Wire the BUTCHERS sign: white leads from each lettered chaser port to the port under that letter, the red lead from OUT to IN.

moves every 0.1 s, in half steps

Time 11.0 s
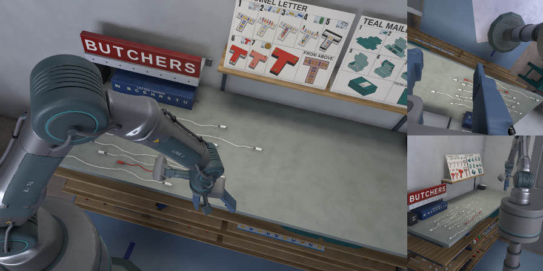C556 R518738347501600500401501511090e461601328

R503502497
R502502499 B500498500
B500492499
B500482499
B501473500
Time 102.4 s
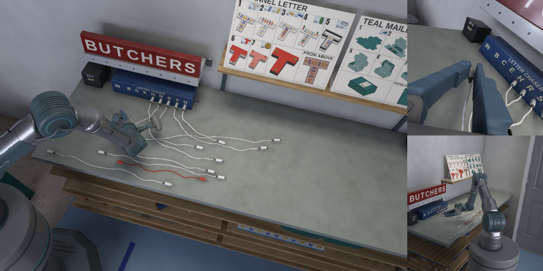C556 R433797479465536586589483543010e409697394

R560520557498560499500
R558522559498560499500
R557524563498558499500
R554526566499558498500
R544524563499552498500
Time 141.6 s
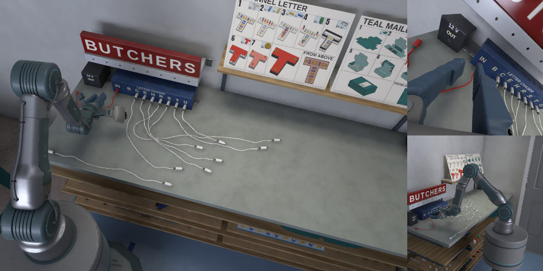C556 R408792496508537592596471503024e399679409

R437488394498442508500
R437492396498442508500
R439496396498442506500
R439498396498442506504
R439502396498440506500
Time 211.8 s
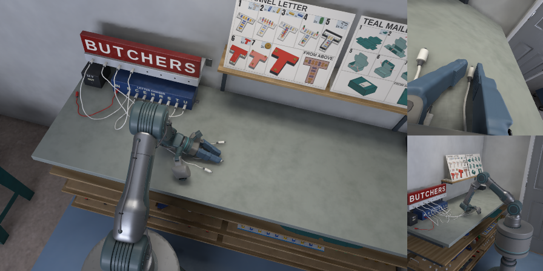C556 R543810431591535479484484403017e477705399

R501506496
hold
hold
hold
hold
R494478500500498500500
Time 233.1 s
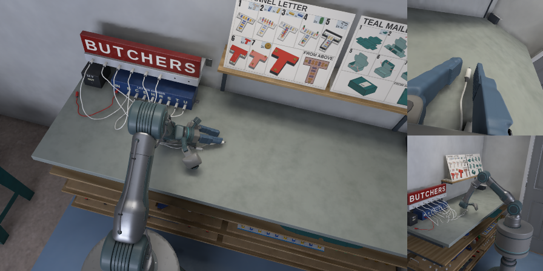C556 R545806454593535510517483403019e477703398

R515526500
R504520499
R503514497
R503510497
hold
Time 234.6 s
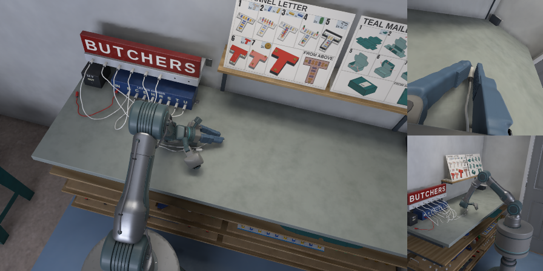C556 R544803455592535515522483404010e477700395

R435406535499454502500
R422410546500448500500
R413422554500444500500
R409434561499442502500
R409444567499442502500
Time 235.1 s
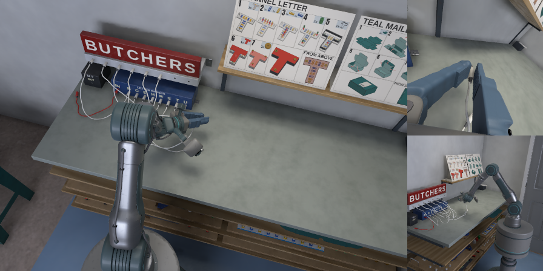C556 R525782467577536552561482423010e470682378

R410450578499442502500
R417460590501444502500
R429466598501446502500
R450478598501452502500
R473488592499462502500
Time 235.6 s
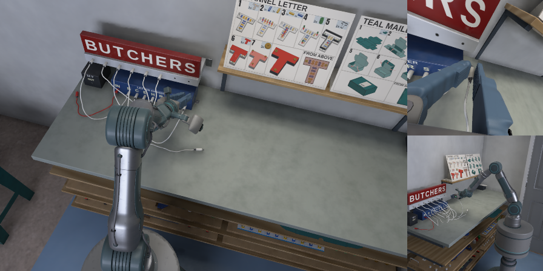C556 R505771489546537581589482458011e470678373

R493500575499474502500
R504502557502484501500
R506504531502492501500
hold
hold
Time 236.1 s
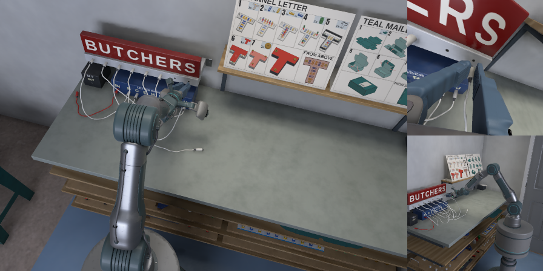C556 R504771501534537586594483470011e473682377

hold
hold
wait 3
R507500506500496500500
R509500513499492502500
R510500515
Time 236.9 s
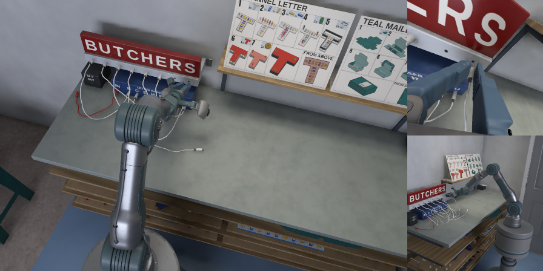C556 R505771503532538587595483472011e474682378

R507500512
R505500510
R504500507
R504500507
R503500509
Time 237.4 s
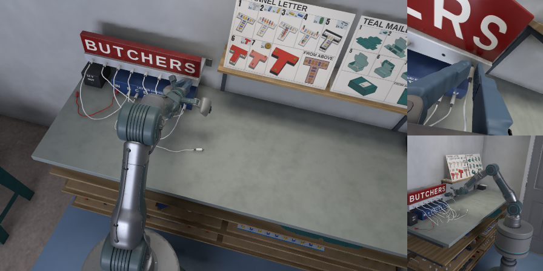C556 R506771506531538587595483473011e475683379

R504502507
R503500509
R505500512
R504500514
R506500514
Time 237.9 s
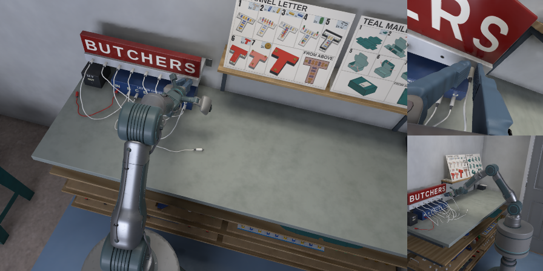C556 R506771507531538587595483473011e475684381

R506500514
hold
hold
R503500505
R501500496501500498510
R502500494501500498509
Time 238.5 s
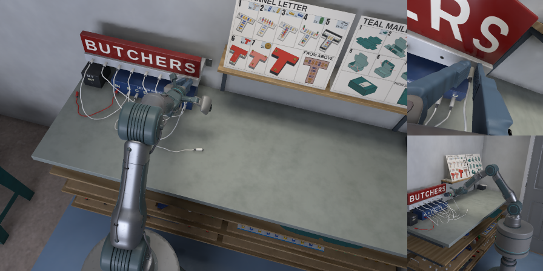C556 R506771508531538587595483473011e475684381

hold
R501500496
hold
hold
R500490485
R496478472
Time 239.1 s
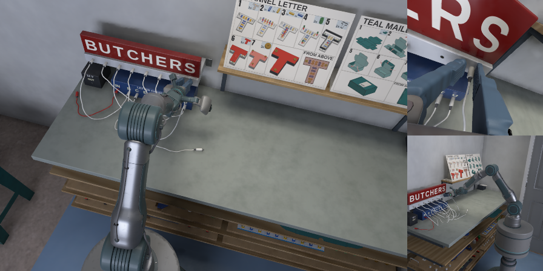C556 R506771507532538587595482473020e475684380

R493466452502504501500
R490470435500510500500
R494484413500526500500
R500504394500542500503
R509530386500554500500
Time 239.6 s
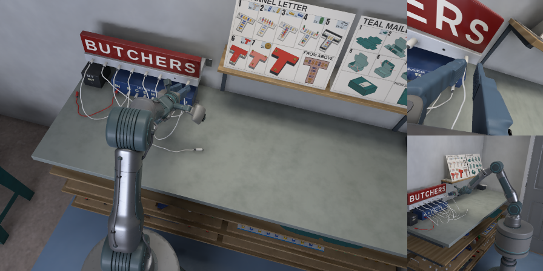C556 R504765490545537581589483459020e469676369

R515546386500558500505
R519556393499560498500
R520562397499562498503
R523568402499562498500
R524572405501562498500
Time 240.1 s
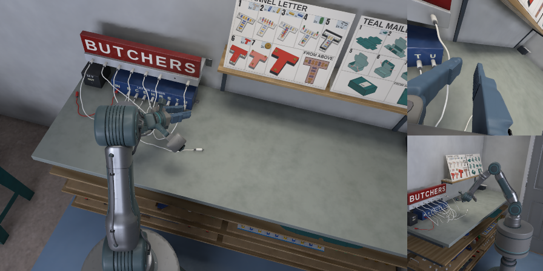C556 R508778464578537550559483421028e461679374

R528578410501560498500
R529584415501560498505
R534584429500554500500
R533578445500544500500
R531566465500530500500
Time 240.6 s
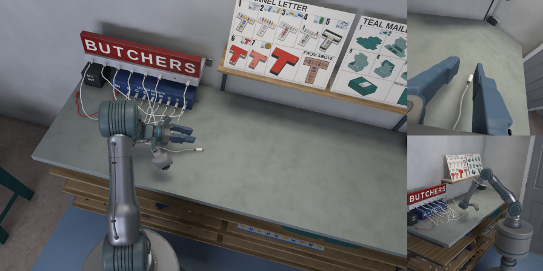C556 R515797446593536510517483403033e459693390

R525552480500518500500
R515530490500508500500
hold
hold
hold
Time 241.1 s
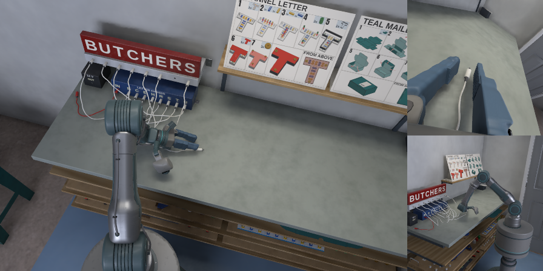C556 R518804443594535502509483402033e460699395

hold
hold
R502502501
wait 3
R513510498500506500496
R523520499500512500500
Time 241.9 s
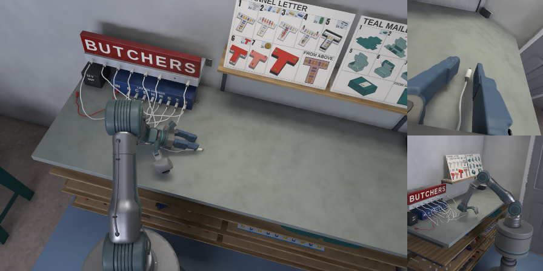C556 R519805444594535501508483402033e460700396

R523528499
R513526498
R506520495
R503516497
hold
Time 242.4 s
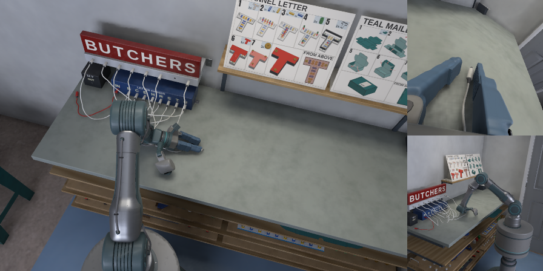C556 R522809444594535498504483401028e462704400

R501510496
R501512496
R501512496498500501472
hold
R501512496
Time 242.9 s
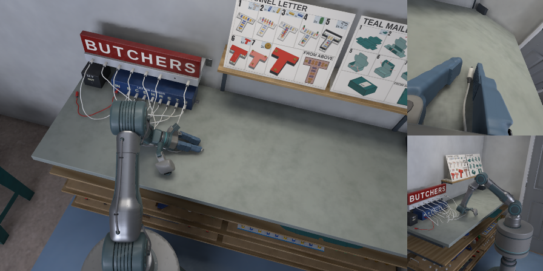C556 R522810444594535498504484401027e462705400

R502512494
hold
hold
hold
hold
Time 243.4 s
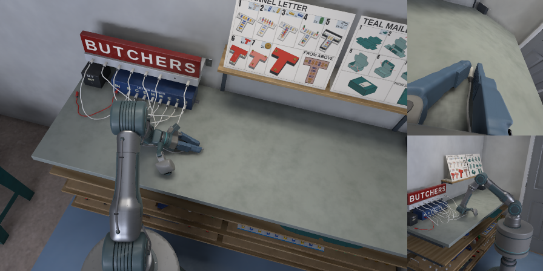C556 R522810444594535497504483401011e462705400

R496480499499498502500
R489454503499494502500
R476424518500480500500
R466418530500468500500
R457420541500460500500
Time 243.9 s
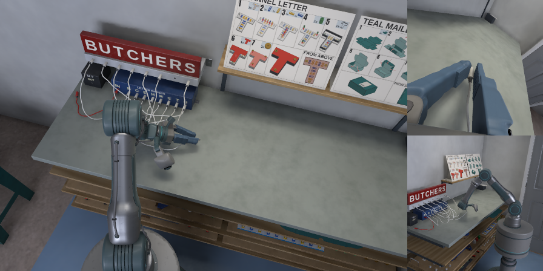C556 R516796448593536512519483403011e460695392

R454430549500458500500
R453440555500458500500
R454448557499458502500
R453456559501458502500
R454460564501456502500
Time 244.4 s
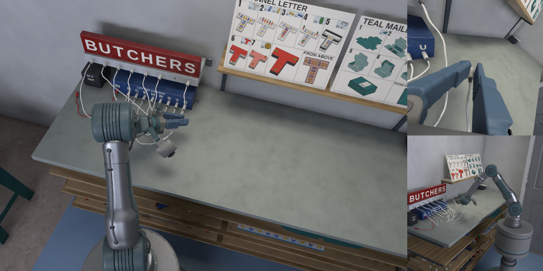C556 R504782463582536544552483417011e457683379

R454464566500456500500
R455466568500456500500
R456470571501458502500
R461472576501458502500
R464476581499456502500
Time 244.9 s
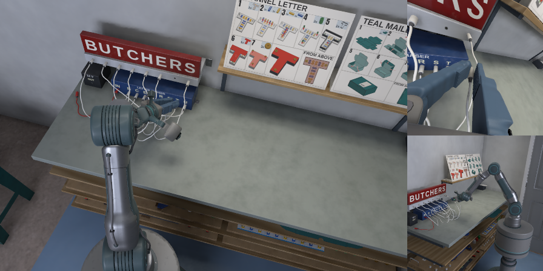C556 R493774481561537570579482441011e459679374

R468480587500456500500
R477486591501458502500
R485494592501462502500
R498500579501470502500
R503502559502480501500
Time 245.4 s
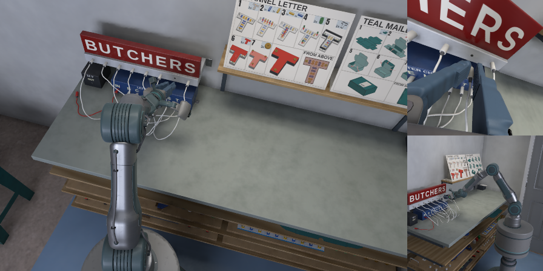C556 R488771502536537585593483468011e464681377

R507502531
hold
R504500499
hold
hold
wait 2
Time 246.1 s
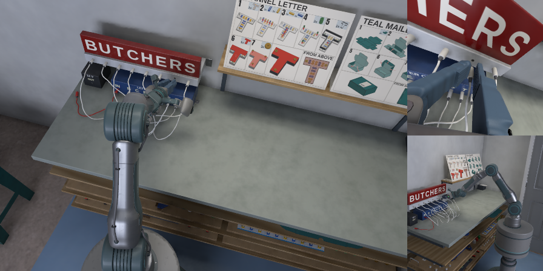C556 R489771505534537586594483470011e466683380

R505500504500504500500
R507498511502506501500
R508498515
R507498512
R507500511
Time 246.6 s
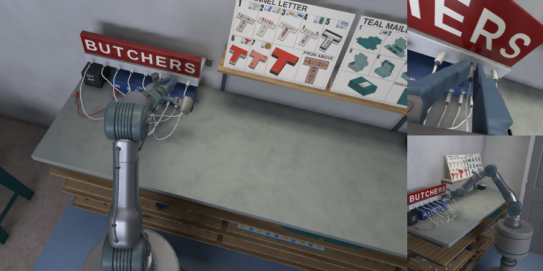C556 R490771508537536586593483467011e465684381

R506500508
R504500507
R502500507
R503502509
R503502509
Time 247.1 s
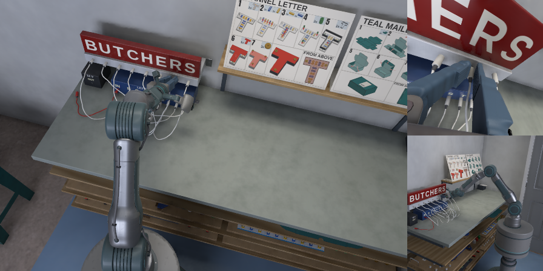C556 R490771510537537586593483467011e466686383

R505500510
R505500512
R506500514
R504500514
R505500512
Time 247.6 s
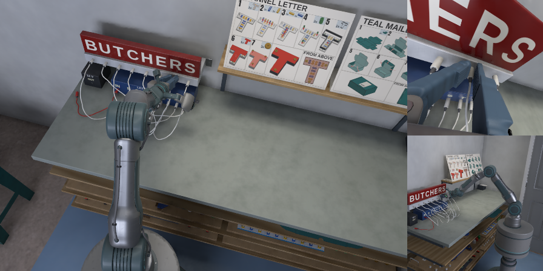C556 R491771512537537585593483467011e466686384

hold
hold
R503500503
R501500496502500501510
R501500496500500500509
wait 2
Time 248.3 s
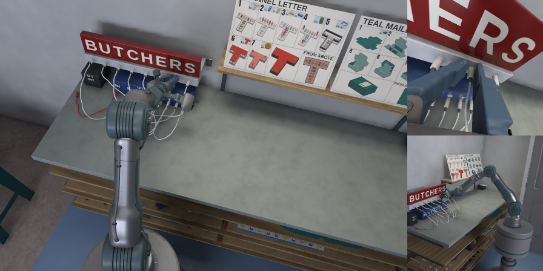C556 R491771512537537585593483467020e466686384

hold
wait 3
R502500494
hold
hold
hold
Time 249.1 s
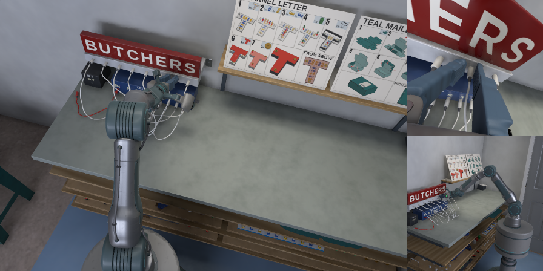C556 R491771511537537585593483467020e466686383

R498490487
R491478474
R471462464502498501500
R448454466
R412450474500494500500
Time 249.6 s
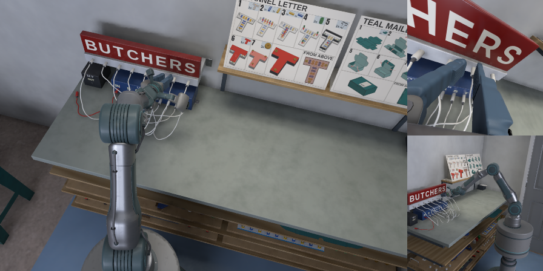C556 R483763505536536586593483468020e463681377

R384452483500490500500
R367460490500486500500
R361466497500486500500
R360472502500486500500
R357476504502484501500
